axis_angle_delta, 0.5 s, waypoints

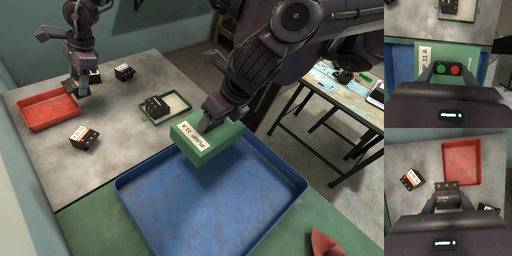R 593 -391 911, 30 -6 -95, -23 -97 -1, 54. L 479 12 972, -6 -24 -97, -97 24 0, 68. Base. Camera 830 138 1371, -57 -29 -77, -59 80 13

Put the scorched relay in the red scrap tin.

right position: 6.7 -5.9 -2.2; rotation: -0.37 -0.93 -0.01 0.5; gripper: 4.4
left position: 0.0 0.0 0.1; rotation: -0.93 0.26 -0.25 0.1; gripper: 5.8
base: 0.0 0.0 0.0
